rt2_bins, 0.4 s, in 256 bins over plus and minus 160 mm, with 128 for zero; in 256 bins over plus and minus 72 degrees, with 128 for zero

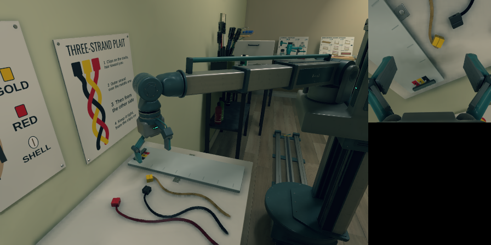R 622 638 883, 0 0 -100, 49 87 0, 96. Base. Camera 315 1125 1271, 34 -83 -43, -93 -37 -2

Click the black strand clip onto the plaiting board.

0 128 128 128 128 128 128 0 128 182 128
